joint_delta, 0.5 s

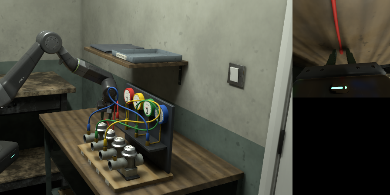R joints -39 53 63 31 60 91, 522 433 18, -18 42 -89, -92 -40 0, 31. Torso joints 432. Base. Camera 954 -1321 648, -12 96 -27, 99 13 5

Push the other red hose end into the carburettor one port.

R500502500500499500469 B500500500
